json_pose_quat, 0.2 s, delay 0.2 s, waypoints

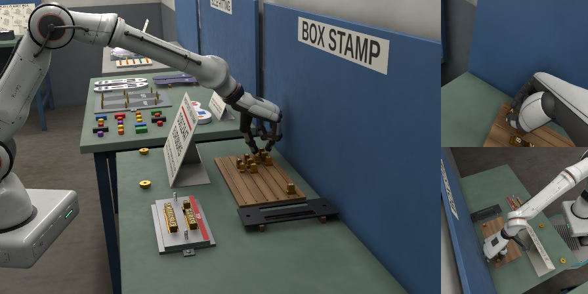R 707 344 44, 2 12 -99, 94 35 6, 8, tips 21 45 177, 22 87 178, 8 62 106, -14 57 93, -30 56 84. Base. Camera 810 -1025 563, -15 92 -35, 99 15 -4
{"arm": {"position": [0.707, 0.344, 0.044], "rotation": [0.027, -0.569, -0.820, -0.054], "gripper": 0.008, "thumb": [0.021, 0.045, 0.177], "index": [0.022, 0.087, 0.178], "middle": [0.008, 0.062, 0.106], "ring": [-0.014, 0.057, 0.093], "little": [-0.030, 0.056, 0.084]}, "base": [0.000, 0.000, 0.000]}

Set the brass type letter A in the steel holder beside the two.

{"arm": {"gripper": 0.000, "thumb": [0.021, 0.054, 0.176], "index": [0.022, 0.079, 0.177], "middle": [0.008, 0.062, 0.104], "little": [-0.031, 0.057, 0.083]}, "base": [0.000, -0.001, 0.000]}
